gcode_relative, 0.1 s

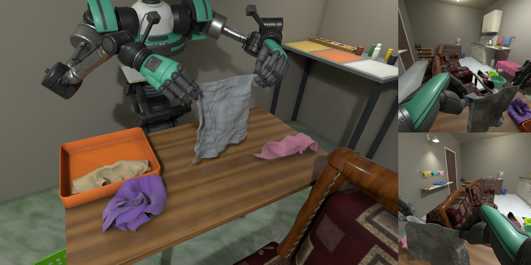R 647 -90 287, 20 66 -72, 96 0 27, 0, tips 14 39 126, 22 50 125, 4 50 126, -12 47 122, -27 49 109. L 645 106 285, 19 -67 -72, -97 0 -25, 0, tips 15 -43 122, 21 -57 125, 4 -56 124, -13 -53 122, -28 -54 109. Base. Camera 1140 -333 541, -73 38 -56, 46 89 1

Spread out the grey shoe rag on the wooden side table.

T1 G91 G1 X4.2 Y-1.0 Z-2.3 A-0.3 B-0.1 C0.0 S0.0
T2 G91 G1 X3.7 Y-0.7 Z-2.3 A0.2 B-0.1 C0.0 S0.0
